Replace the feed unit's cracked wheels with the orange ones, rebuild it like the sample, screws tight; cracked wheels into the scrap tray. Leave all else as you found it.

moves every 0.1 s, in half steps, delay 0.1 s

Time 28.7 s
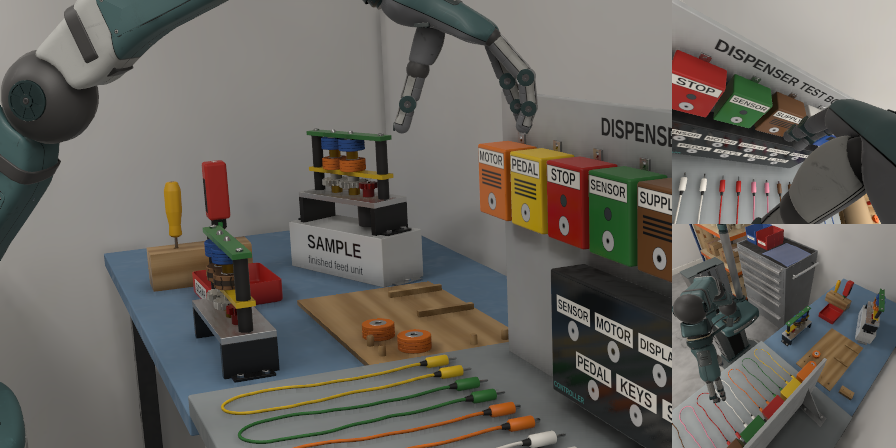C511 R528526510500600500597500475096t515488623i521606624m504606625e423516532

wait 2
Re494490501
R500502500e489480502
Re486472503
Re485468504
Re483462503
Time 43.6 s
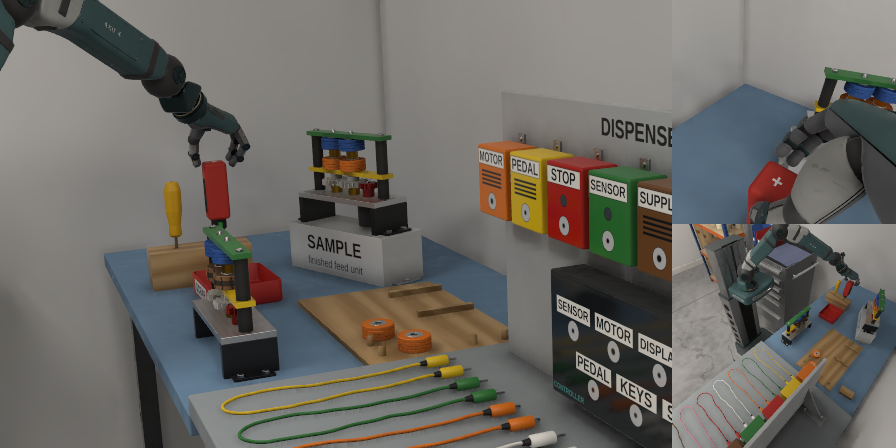C511 R435566749478585547591500542049t515515624i521579625m504580625e381487640

R500522500497496498500t501517497i500490498m500495499
R500516500492492494500t500501500i500499500m500497500
R499512502487486491500t500507499i500494500m500497500
R499512502483482489500t500509499i500491499m500498500
R499508504483478486500t500507499i500494499m500499500
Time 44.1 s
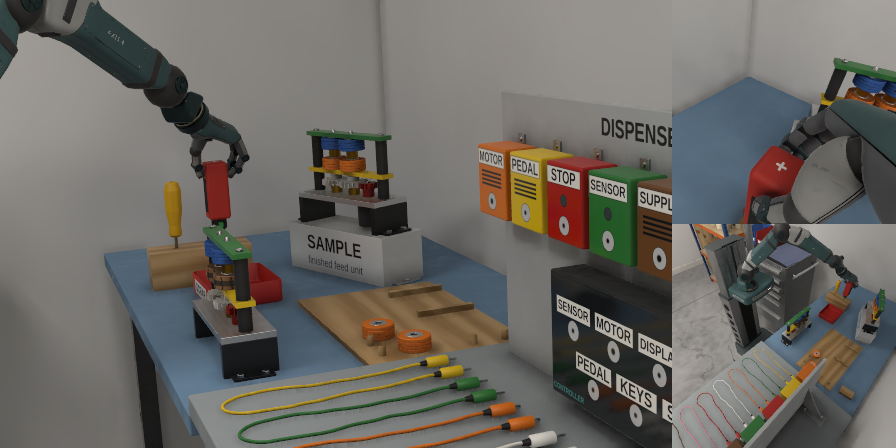C511 R434571749479590538586498550039t516522624i521575625m504575625e382489642

R499508504482478488500t500505500m500498500
R499510504482478488500t499503500i499496500
R501512503482476488500t499501500i499497500m500499500
R499512502482476488500t499501500
R499514502482476488500t499501500i500498500m500501500
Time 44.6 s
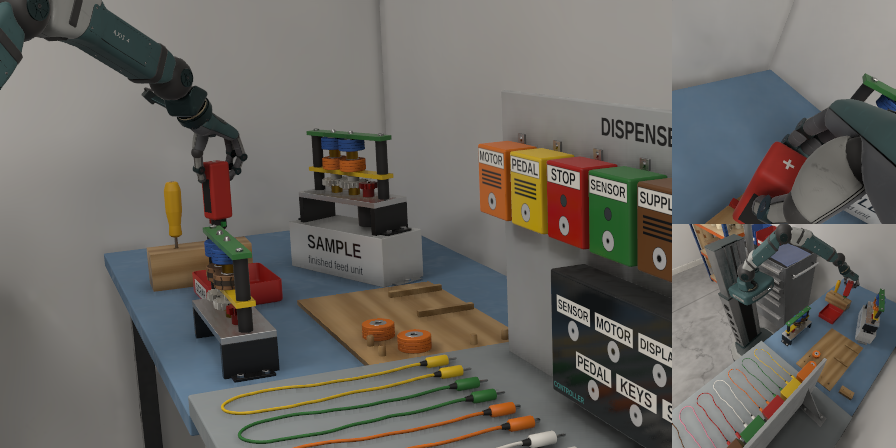C511 R435572749484597521575498566039t516521624i521575625m504575625e383492645

R498514503485476487500t500501500i500499500
R498512503488476485500t500501500
R499510502490474483500t501500500
R500512500488474485500
R499512502488476485500
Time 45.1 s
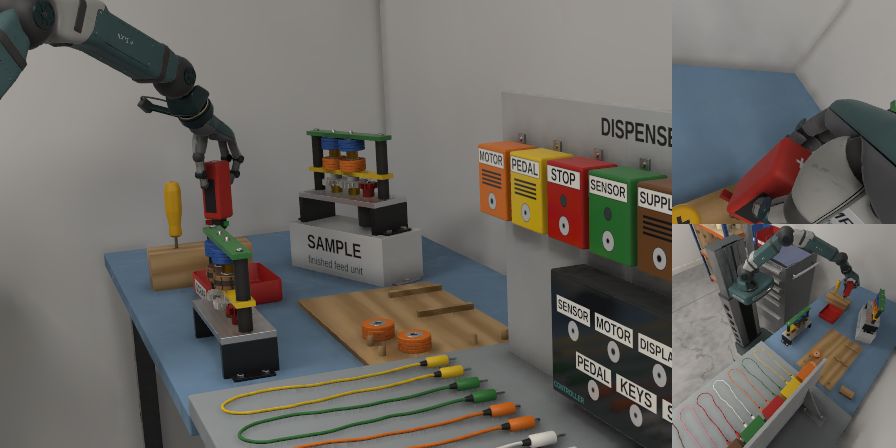C511 R434574749494600506557498582041t515519624i521574625m504576625e383495647

R497510501491476484500i500501500
R497510501492478487500
R497512501492482490500i500499500
R502518501498496499500i500499500
R501524498503510507500
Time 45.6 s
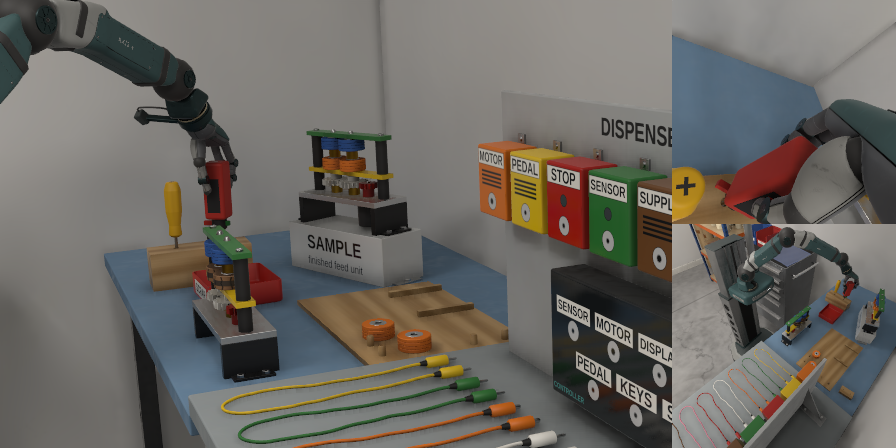C511 R434577749505600498541500591041t515519624i521574625m504577625e383497649

R501526498504514508500
R500526500503510507500
R500516500
hold
R501504498
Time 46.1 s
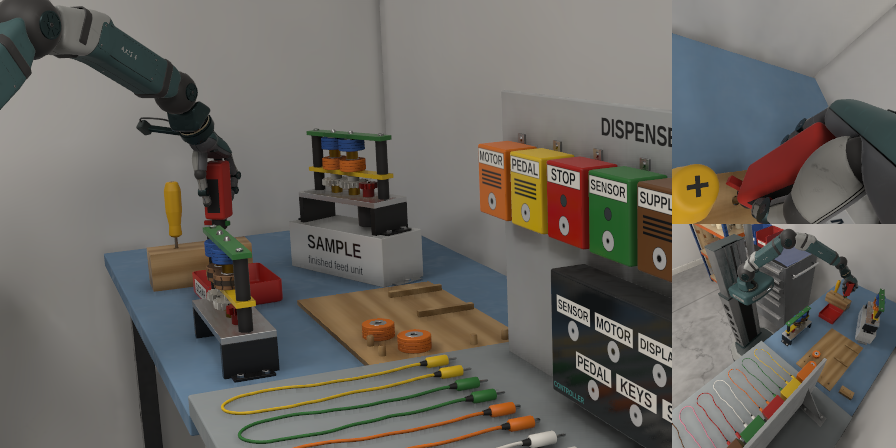C511 R434582749500600500548500588042t515519624i521574625m504577625e384498650

Rt500504500i500498500m500498500
Rt501516497i500490498m500494499
Rt502529491i499481495m500489497
Rt504538486i499475492m500485496
hold
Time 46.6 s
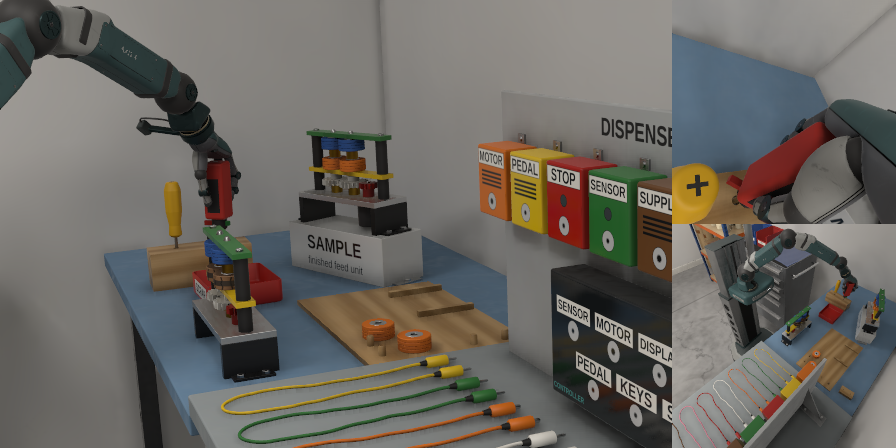C511 R434582749500600500548500588037t515522624i521573625m504576625e384498650

Rt504537486i500474492m500485496
hold
Ri499474492
hold
hold
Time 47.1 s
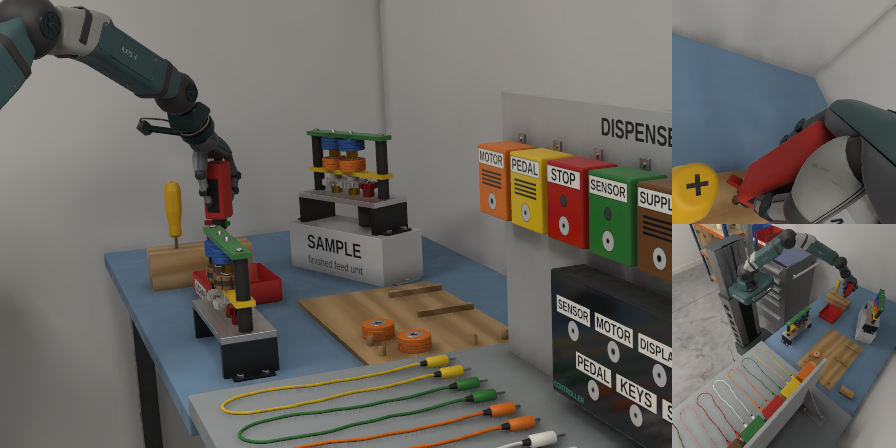C511 R434582749500600500548500588037t516523624i521573625m504575625e384498650

hold
R502486501
R502464501
R502428501
R501404496
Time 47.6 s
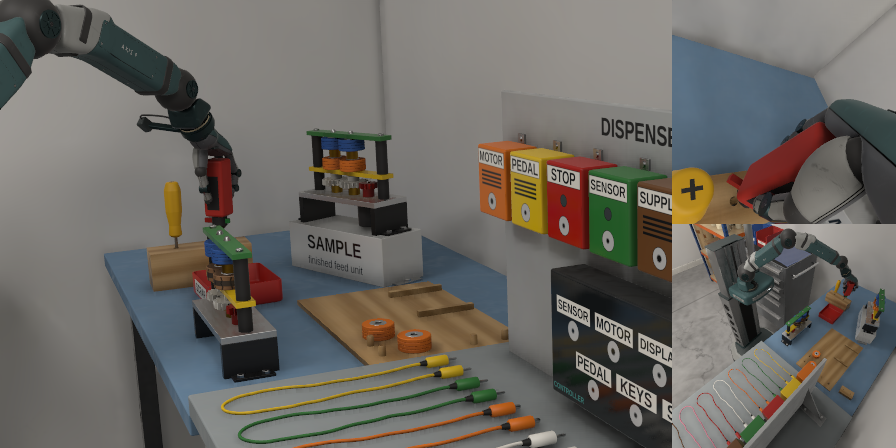C511 R435575749500600500548500588036t516522624i521572625m503575625e383496648

R502404479500502500500
R504418462500504500500
R507436430500506500500
R511452406500510500500
R511464394500510500500t502538485
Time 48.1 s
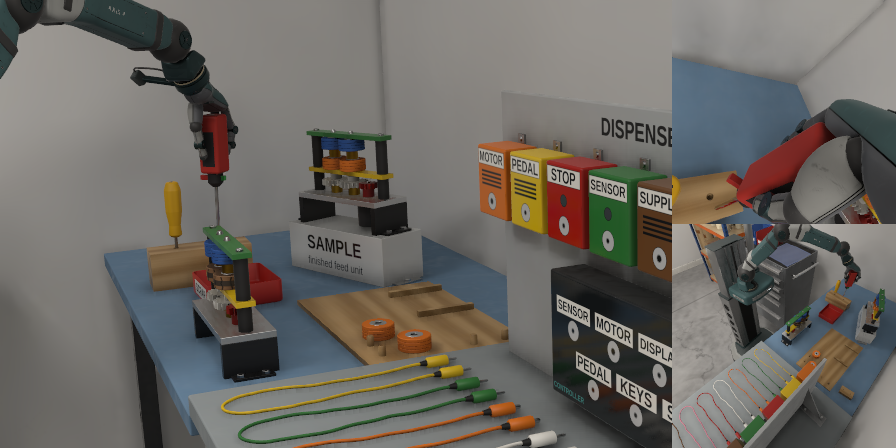C511 R435557738500600500551500586036t516522624i521572625m503575625e379483635

R513468392500512500500
R511468391500512500500
R511466391500512500500
R514466391499514502500
R515468392499514502500
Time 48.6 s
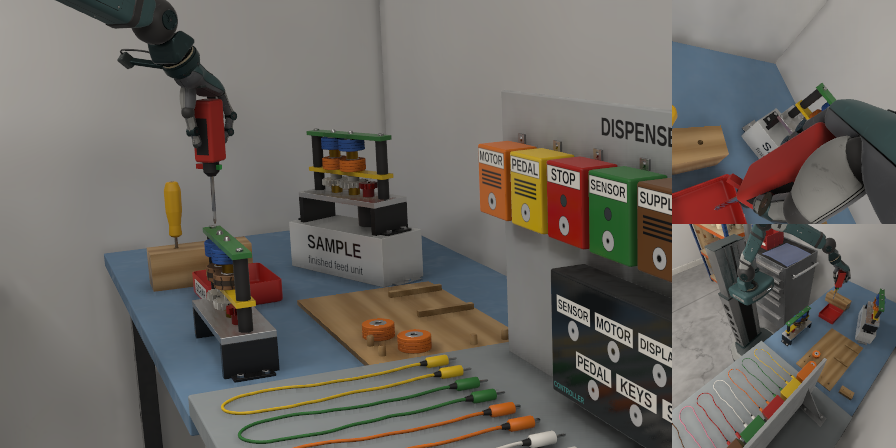C511 R438548707500600501562499578036t516522624i521572625m503575625e370471615

R514468391498516499500
R514466391498516499500
R514466391497518501500
R515468389499518502500t501537485
R515468389500520500500
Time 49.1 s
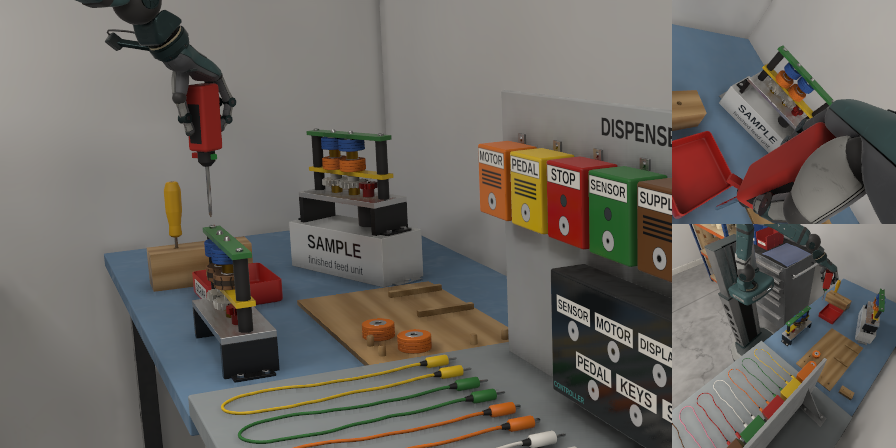C511 R440540682500600501572499569036t516522624i521572625m503575625e359466597

R515470389498520499500
R516474388497522501500
R516476388499524502500
R515480389500524500500
R514482394498524499500
